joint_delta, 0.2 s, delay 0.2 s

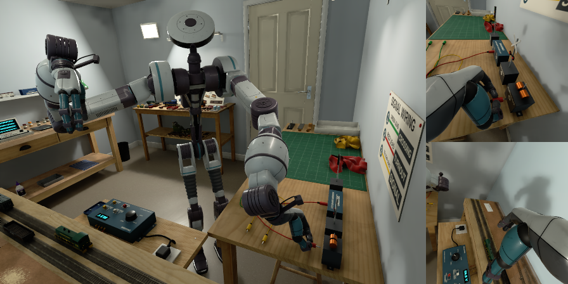R joints 24 74 25 121 77 -96 23, 504 -514 454, 0 0 -100, 100 0 0, 119, tips 21 -14 152, 30 130 154, 6 130 155. L joints 87 0 -103 36 -118 97 11, 876 109 27, 50 27 -82, 70 -68 20, 0, tips 25 -45 133, 27 -71 135, 9 -56 78. Torso joints 546. Base. Camera 1325 -326 616, -89 28 -35, 32 94 -8

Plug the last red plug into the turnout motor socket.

L500496500479500490483500t501496498i501505498m500500500 B500500500
